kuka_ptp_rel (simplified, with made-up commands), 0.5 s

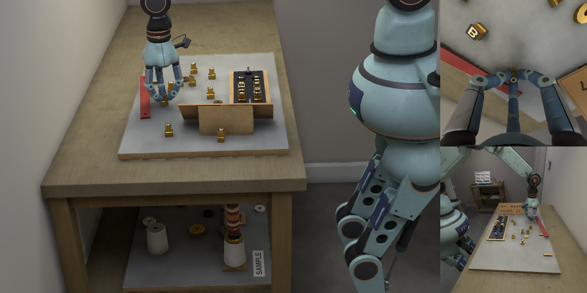R joints -6 47 80 -1 48 -101, 593 59 53, 1 0 -100, -30 95 0, 12, tips 0 -13 146, 13 6 147, -13 7 147. Torso joints 316. Base. Camera 390 1538 722, 4 -87 -49, -100 -2 -4

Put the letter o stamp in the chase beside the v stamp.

PTP_REL {A1 0.74, A2 -6.28, A3 5.66, A4 0.06, A5 0.48, A6 0.87}
GRIP(0.0)
SET_middle({middle_x -0.2, middle_y 0.7, middle_z 1.1})
